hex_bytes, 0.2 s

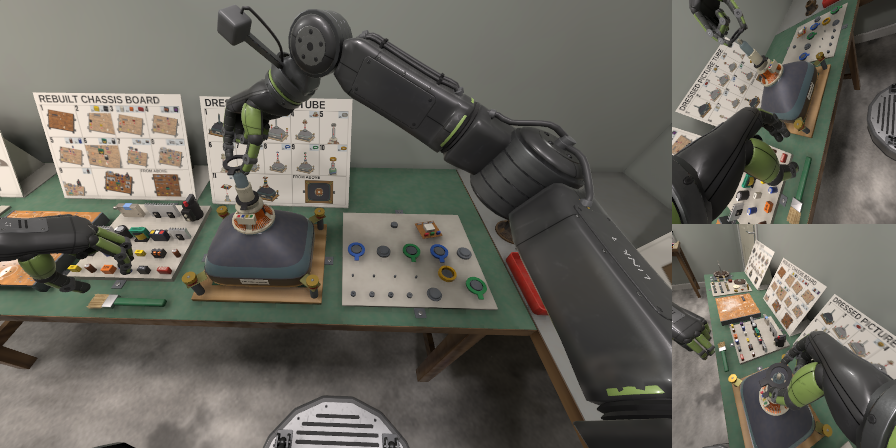R -169 238 373, -36 87 -35, -69 1 72, 25, tips 15 17 125, 15 71 125, 7 44 68, -10 41 60, -22 41 54. L -378 355 216, -1 100 1, -73 0 -68, 41, tips 15 -19 124, 24 -75 125, 7 -75 125, -10 -40 66, -22 -40 59. Base. Head 2 47. Camera 524, 0 73 68, 100 0 0

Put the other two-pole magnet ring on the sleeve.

7CC81D86482882A80CE5280080080080080080080080080080080080080080080080080080080080080092A800800800800800800800800800800800800800800800800800800800800
